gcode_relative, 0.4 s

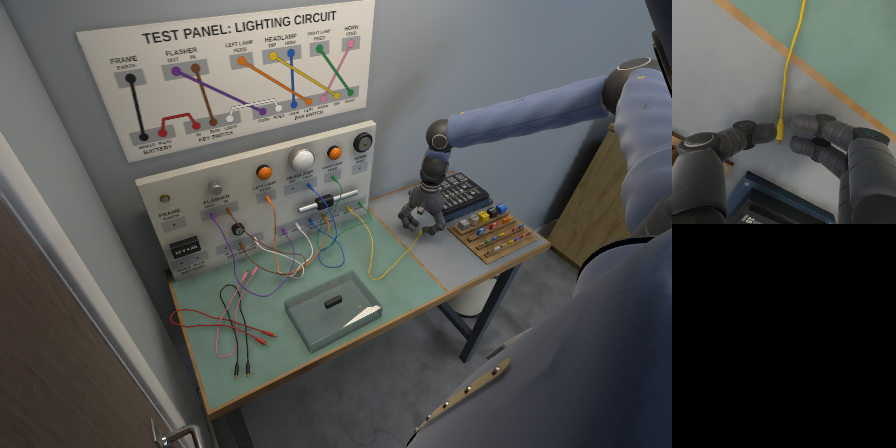R 662 -579 25, 0 0 -100, 92 38 0, 15, tips 0 -20 158, 15 18 160, -15 18 160. Base. Camera 110 247 912, 57 -47 -68, -62 -79 3

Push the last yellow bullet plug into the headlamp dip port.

G91 G1 X-3.0 Y-0.2 Z-7.3 A0.0 B0.1 C-0.7 S15.4
